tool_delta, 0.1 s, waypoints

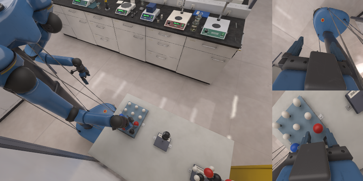R -78 908 285, 36 90 22, 52 0 -86, 53. L -534 939 746, 0 100 0, 5 0 -100, 94. Base. Camera 1002, -5 84 53, 100 6 0

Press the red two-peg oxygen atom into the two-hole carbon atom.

R500500506500500501500 L500500500500500500500 B500500500
